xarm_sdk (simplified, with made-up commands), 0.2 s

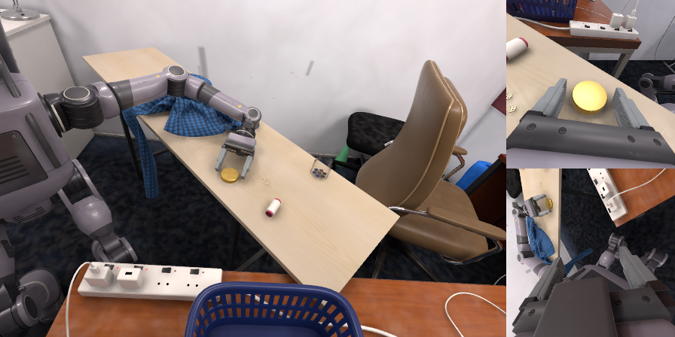R 375 13 1053, -6 57 -82, 37 -75 -55, 94. L 356 535 782, 46 -78 -42, -86 -51 0, 77. Camera 779 156 1333, -48 55 -68, 67 73 12
right.set_servo_cartesian([374.6, 13.3, 1053.1, -145.9, -9.4, 19.8])
right.set_gripper_position(847)
left.set_servo_cartesian([356.0, 534.6, 782.2, 179.5, -65.0, -58.9])
left.set_gripper_position(695)

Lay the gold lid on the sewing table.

right.set_servo_cartesian([374.4, 13.0, 1053.4, -145.9, -9.5, 19.8])
right.set_gripper_position(850)
left.set_servo_cartesian([353.1, 540.6, 808.9, 179.0, -61.4, -58.5])
left.set_gripper_position(850)
